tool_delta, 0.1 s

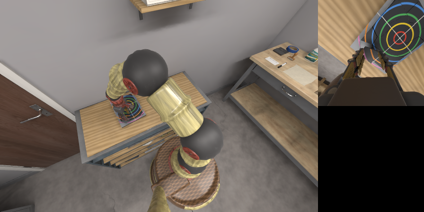R -242 789 390, 2 100 1, 23 -1 97, 47. Base. Camera 870, 0 86 51, 100 0 0

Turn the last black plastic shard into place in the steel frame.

R516481506501502501494 B500500500
